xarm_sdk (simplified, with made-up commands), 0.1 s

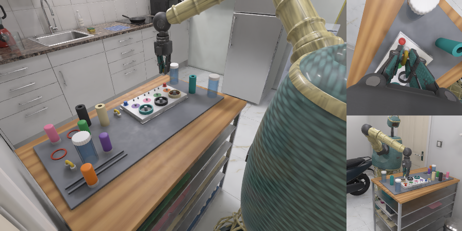R 760 -352 148, 0 0 -100, -98 -18 1, 17. Base. Camera 168 403 546, 47 -65 -60, -82 -57 -2
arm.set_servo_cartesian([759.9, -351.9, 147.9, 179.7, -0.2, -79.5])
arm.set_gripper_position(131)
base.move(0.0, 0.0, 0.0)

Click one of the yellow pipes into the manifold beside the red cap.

arm.set_servo_cartesian([772.2, -326.0, 128.5, 180.4, 0.0, -89.0])
arm.set_gripper_position(0)
